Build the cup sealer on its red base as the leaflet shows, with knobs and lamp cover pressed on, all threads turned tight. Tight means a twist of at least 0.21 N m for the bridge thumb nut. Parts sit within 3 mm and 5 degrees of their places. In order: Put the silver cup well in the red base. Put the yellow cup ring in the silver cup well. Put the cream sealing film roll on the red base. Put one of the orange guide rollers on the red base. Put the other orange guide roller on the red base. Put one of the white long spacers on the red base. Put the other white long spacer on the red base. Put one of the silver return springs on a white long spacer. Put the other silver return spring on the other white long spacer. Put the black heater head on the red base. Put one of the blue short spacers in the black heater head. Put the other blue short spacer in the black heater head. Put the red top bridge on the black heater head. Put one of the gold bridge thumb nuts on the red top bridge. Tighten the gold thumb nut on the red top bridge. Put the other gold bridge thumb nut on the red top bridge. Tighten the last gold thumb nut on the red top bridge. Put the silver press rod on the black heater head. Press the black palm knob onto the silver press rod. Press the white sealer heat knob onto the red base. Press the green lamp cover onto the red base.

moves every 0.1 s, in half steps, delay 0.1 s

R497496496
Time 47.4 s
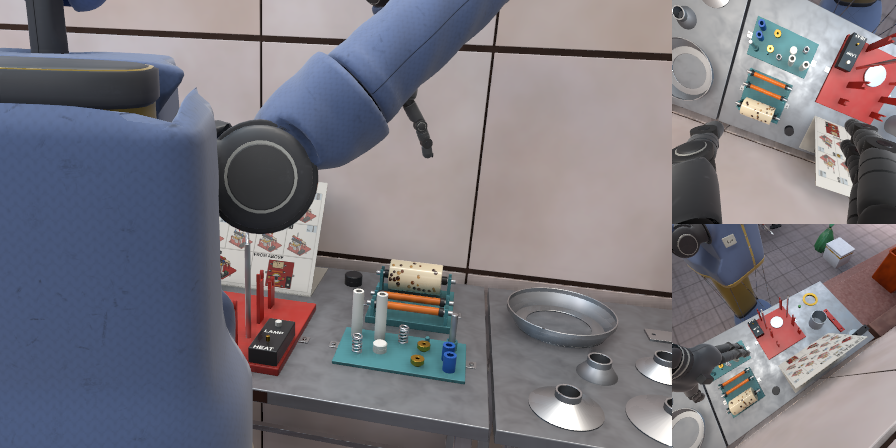C519 R531563574500600501401500489152t500408677i515590678m485590678e574452473

B499503498
B498513491
R495496497 B497525482
B496536474
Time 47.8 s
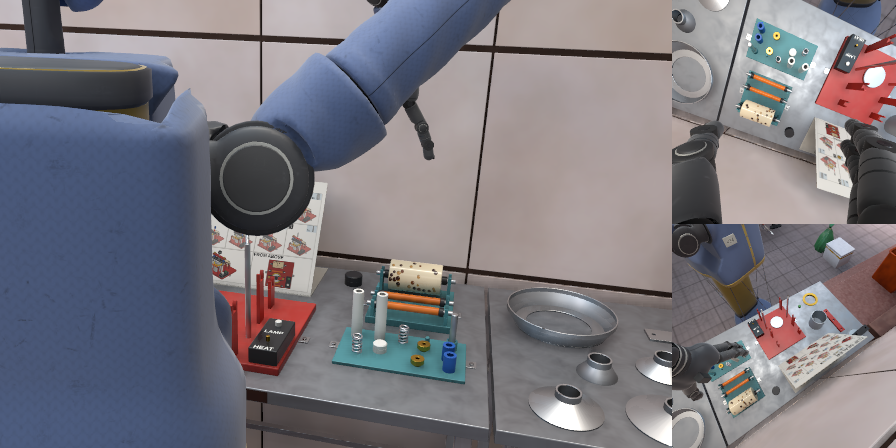C519 R532563571499600500400499491152t500408677i515590678m485590678e572452470

B494546468
B493554462
R499498498 B493559458
B493562456
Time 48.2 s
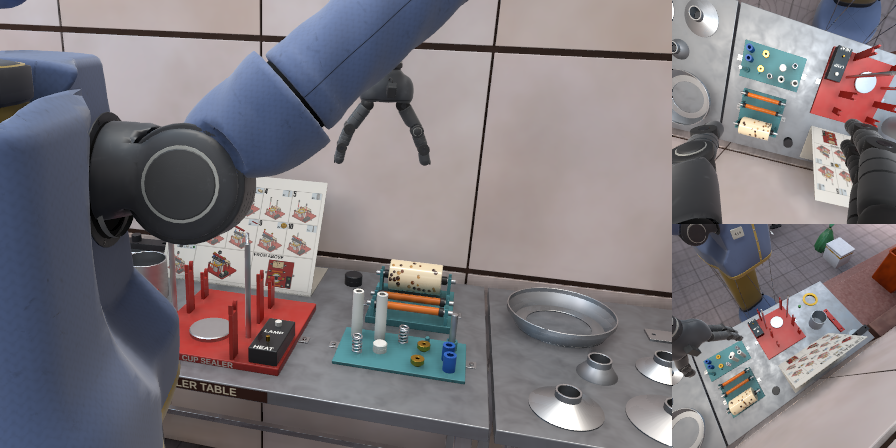C519 R526562554500600501400500502152t500408677i515590678m485590678e558452452

B493562456
B493559458
B493554462
B494547467
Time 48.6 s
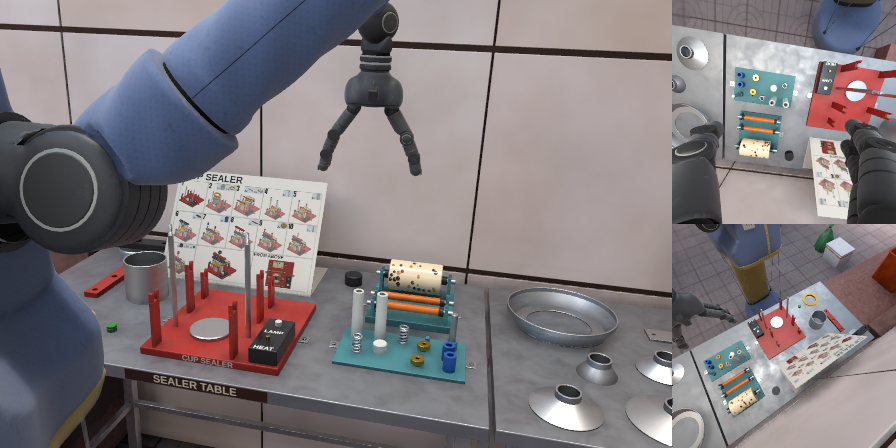C519 R518562534500600501401500515152t500408677i515590678m485590678e537452428

B495537474
B497525482
B498513491
hold
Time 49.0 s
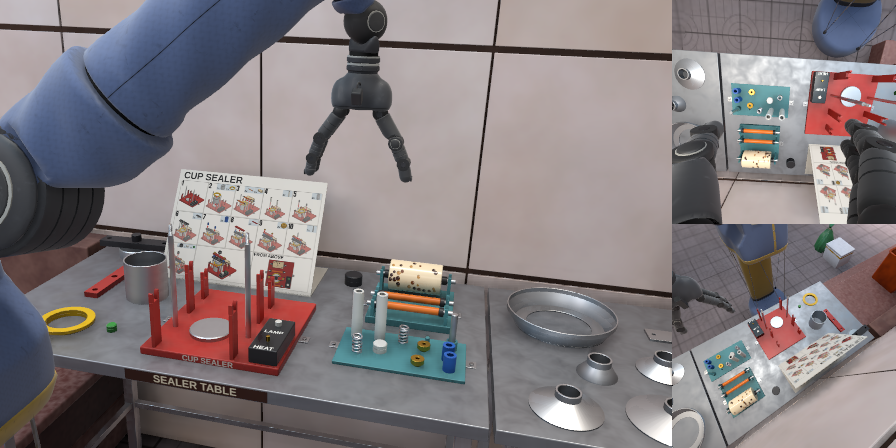C519 R513562523500600501402500522152t500408677i515590678m485590678e522453415

hold
hold
hold
hold
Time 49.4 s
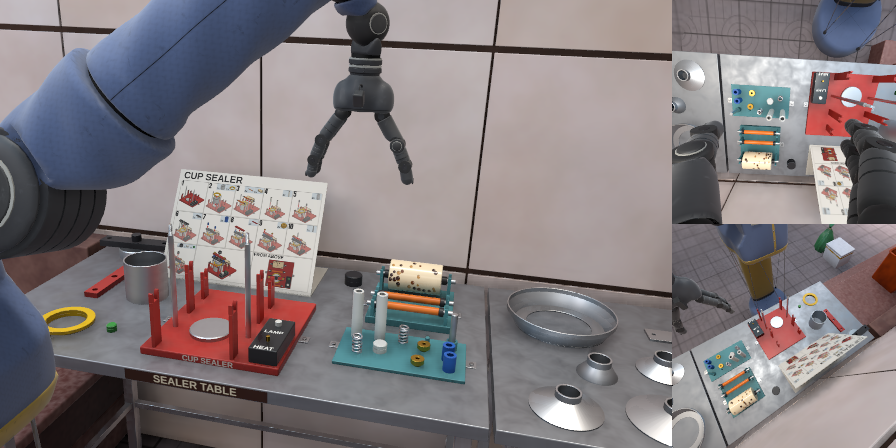C519 R514563523500600501402500522152t500408677i515590678m485590678e521452414

hold
hold
hold
E498491
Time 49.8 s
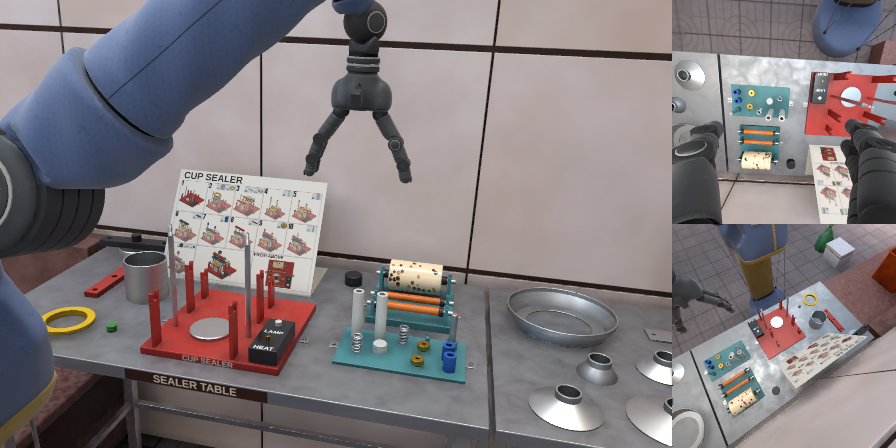C519 R513563523500600501402500522152t500408677i515590678m485590678e521452414

E493471
E488451
E487447
E491463
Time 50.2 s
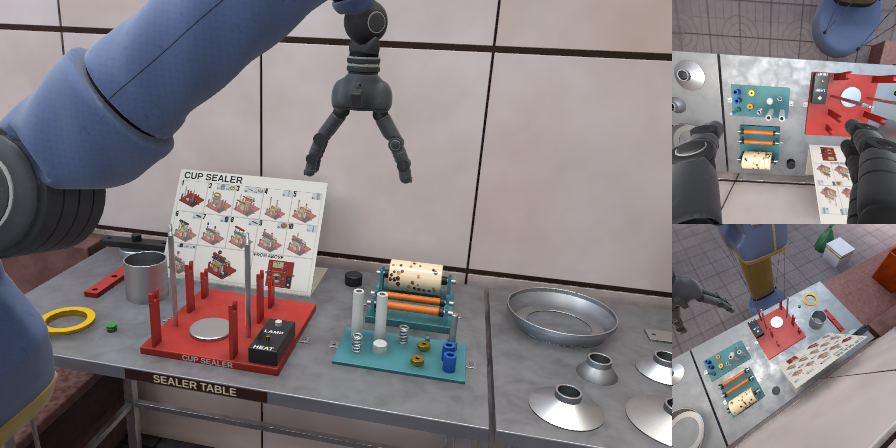C519 R513563523500600501402500522152t500408677i515590678m485590678e521452414

hold
hold
R496496498
hold
hold
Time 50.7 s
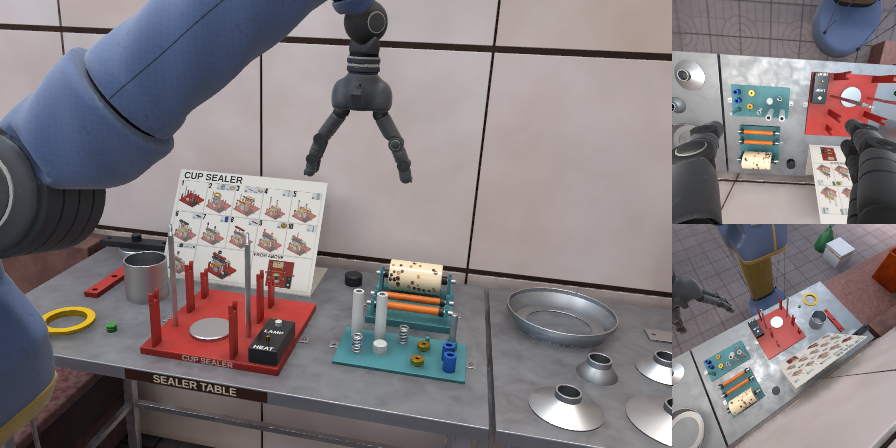C519 R513563523500600501402500522152t500408677i515590678m485590678e521452414

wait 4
R500496496
R501496494
R503496493501500502500
R503498493503502501500
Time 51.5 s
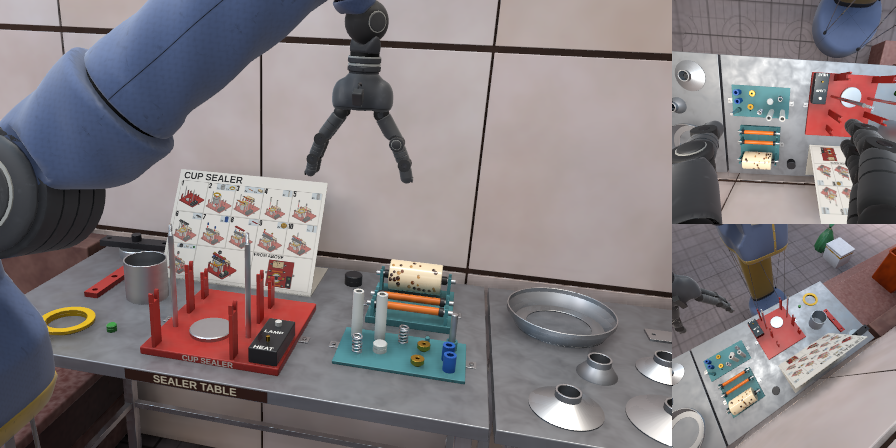C519 R514562522499600501402499522152t500408677i515590678m485590678e521453413

R504498491503502501500
R505496490
R505496490501502502500
R504496488501502502500
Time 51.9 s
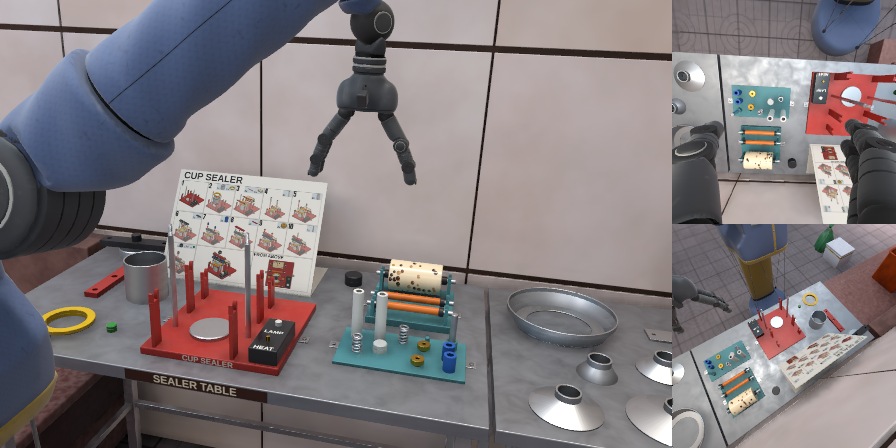C519 R515562521499600502403498523152t500408677i515590678m485590678e523454410

R506498487502502503500e508510483
R508498486
R509498485504502502500
R508498486504502502500
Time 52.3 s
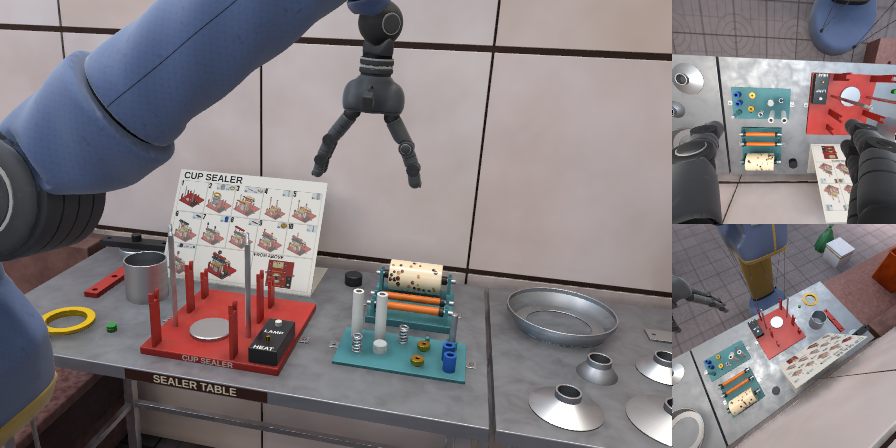C519 R517563518496600504403496524152t500408677i515590678m485590678e524455406

R508500483504502502500
R508500483502502503500
R508502483502502503500e511516476
R508500483505502504500e512516474
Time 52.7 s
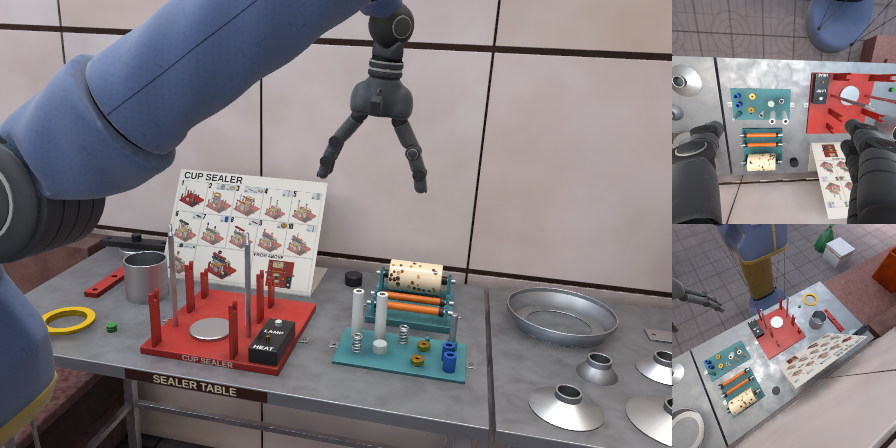C519 R520563515494600506404492526152t500408677i515590678m485590678e527459400

R509502480505502504500
R509504480503502505500
R508506483503502505500
R508506483505500504500
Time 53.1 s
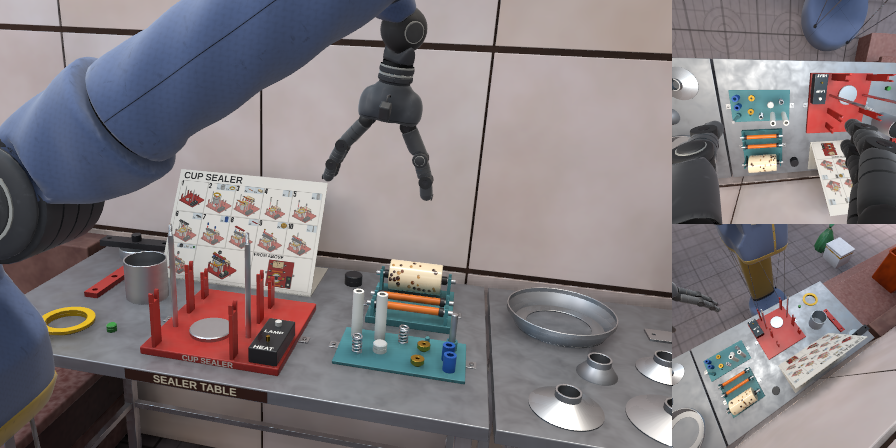C519 R523565511490599510404488527152t500408677i515590678m485590678e530463394

R505506482505500504500e514528470
R504506481504502507500e514530470
R503508482504502507500e517534470
R504512483504500507500e520538471
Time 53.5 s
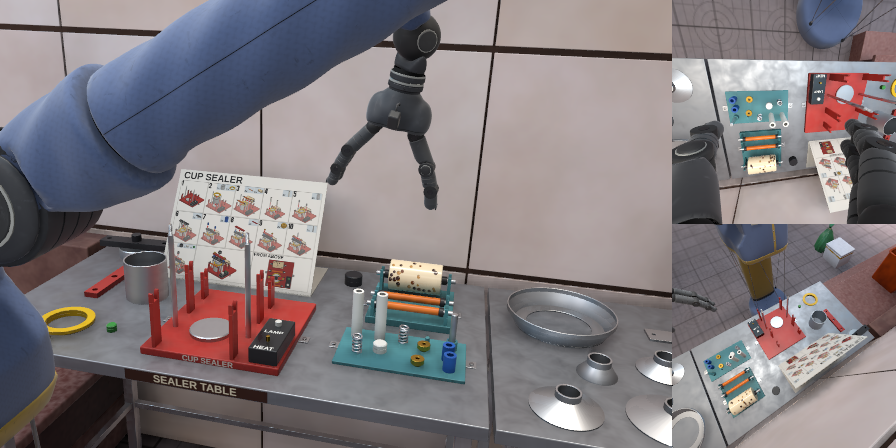C519 R524567508486598513405483527152t500408677i515590678m485590678e533469387

R502512485506500506500e518540472
R500514486506500506500e518542472
R498514485505500508500e517542475
R495514489505500508500e519546474
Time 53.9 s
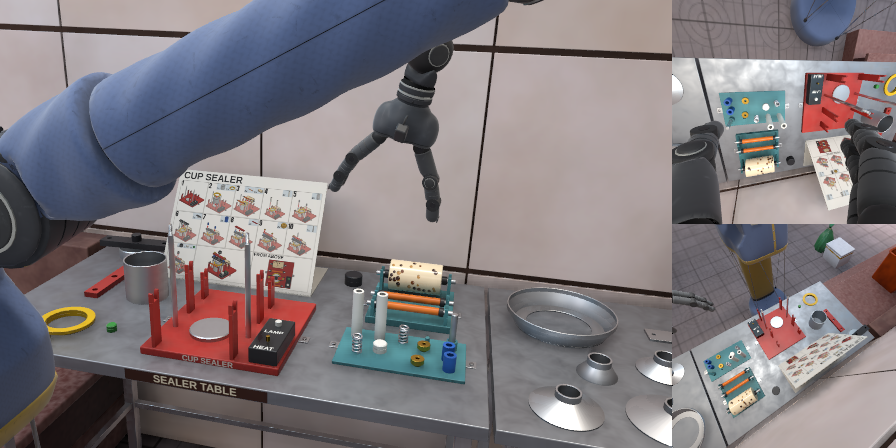C519 R525570505481597518406476526152t500408677i515590678m485590678e537477380

R494516490505500508500
R492518491505498508500
R490518492507498507500
R487520494507498507500
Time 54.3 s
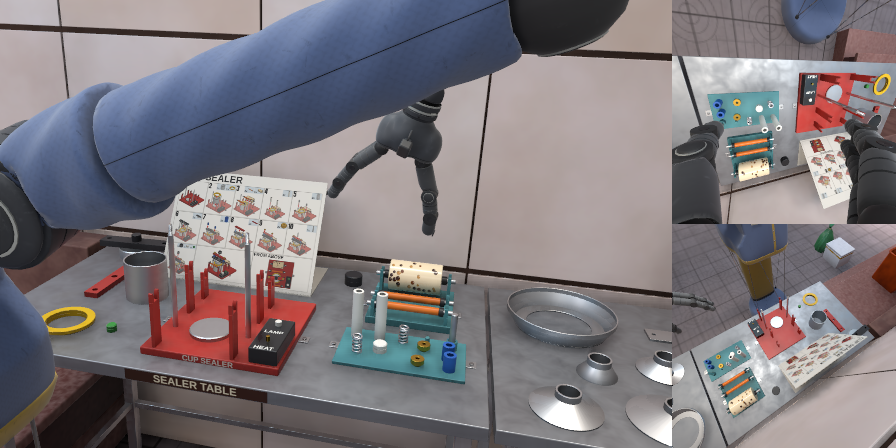C519 R524575503474594522408469524152t500408677i515590678m485590678e540487374

R485518498505496508500
R484518501505496508500e520556490
R481520503508496509500e520566487
R476522503508496509500e517562489
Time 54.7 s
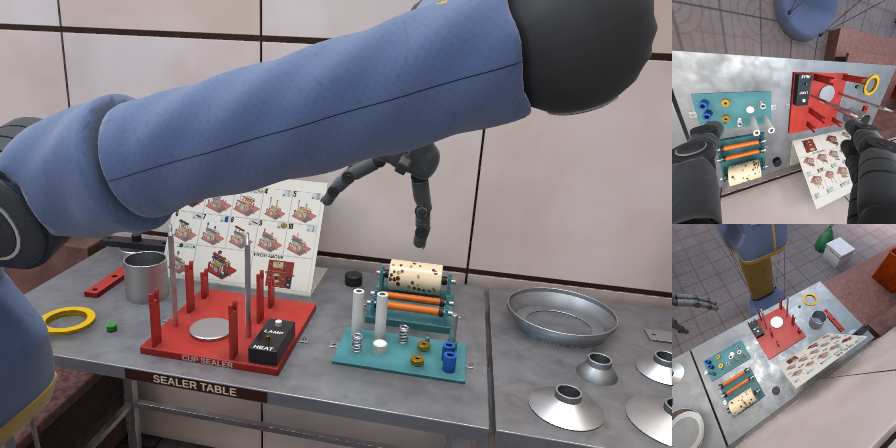C519 R521579503467591526410462520152t500408677i515590678m485590678e544498371

R474520504506494510500e516556495
R470518509506494510500e516558499
R468518513508494509500e515562502
R466518514508492509500e515560505
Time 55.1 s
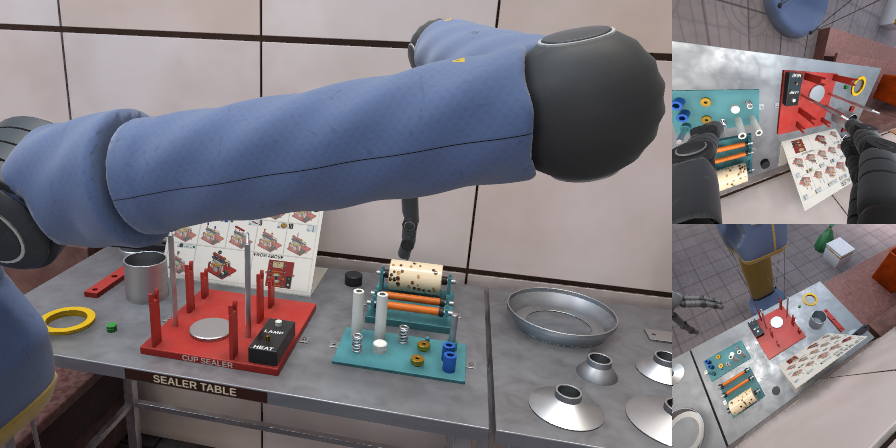C519 R516584505459587529412454514152t500408677i515590678m485590678e548511369

R463516516508492509500e514558510
R460516518508492509500e511554514
R456514520508490509500e512556516
R453512523507490507500e513554520
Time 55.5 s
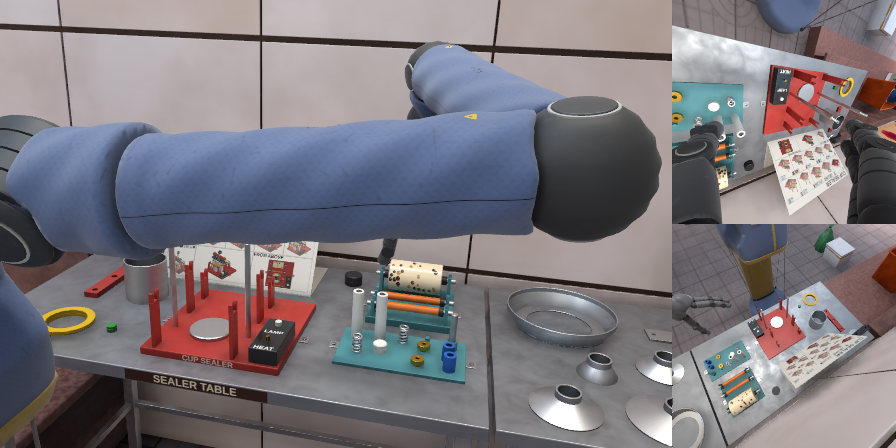C519 R508589509451582531415447506152t500408677i515590678m485590678e551525371

R451510524507488507500e512548526
R448508523508488509500e509546525
R446506527510488508500e507544526
R442504527510488508500
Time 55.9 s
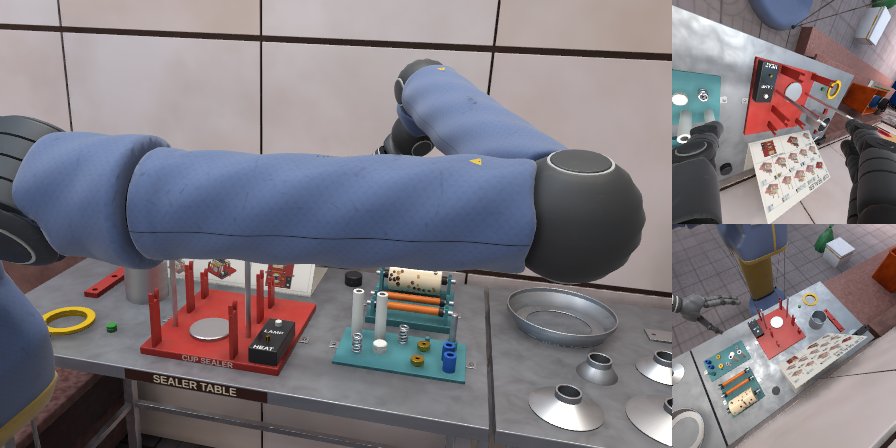C519 R497591514444577531419442495152t500408677i515590678m485590678e554537377

R440502528509486506500
R440498528509486506500e507540541
R437498528509486506500
R434496527508484505500e502528544
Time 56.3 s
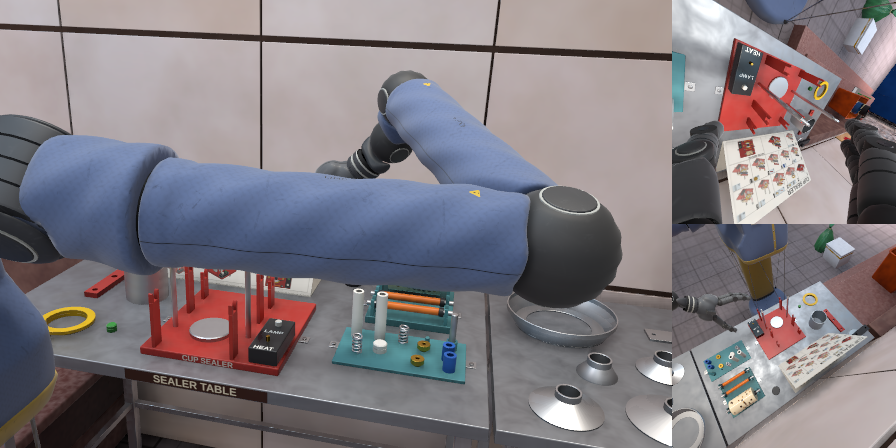C519 R484592521437572529423439483152t500408677i515590678m485590678e555548387

R432496526508484505500e505520549
R424488529509482504500e502522556
R413486531510480505500e503528569
R421486528509482504500e499522559
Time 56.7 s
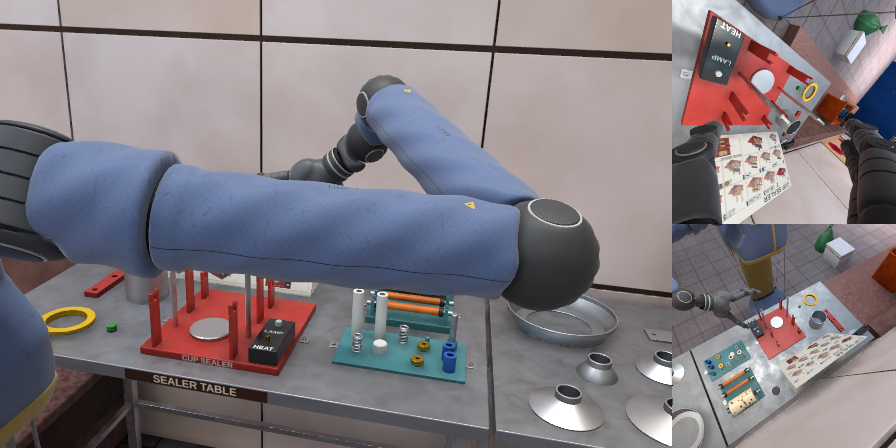C519 R469591527431568525428438470152t500408677i515590678m485590678e556555398

R428488521508482502500e498514558
R428486517508482502500e497510556
R428484517507484500500e496506557
R430482516507482500500e494502558
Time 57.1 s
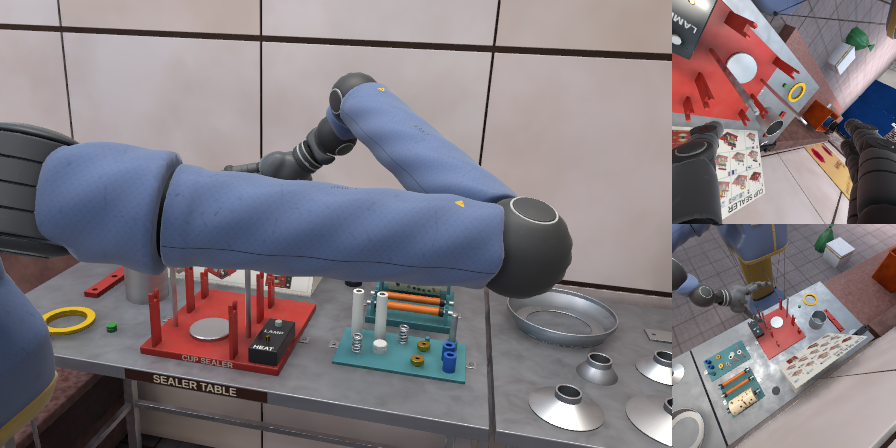C519 R453589531427566520433439457152t500408677i515590678m485590678e556559413

R429482514507482500500e493500561
R428482512508482497500e491498560
R428480510508482497500e490492563
R429480507508482497500e489488561
